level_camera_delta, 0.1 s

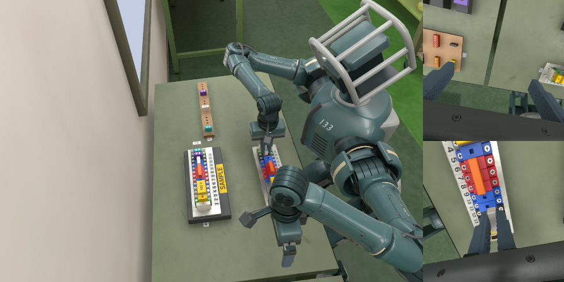R 129 925 814, 0 100 0, -100 0 -10, 10. L 109 749 383, 0 100 1, -8 -1 100, 110. Base. Camera 1028, -5 73 68, 100 7 0

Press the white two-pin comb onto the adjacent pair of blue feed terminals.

R509506485500500500490 L500500499500500500500 B500500500
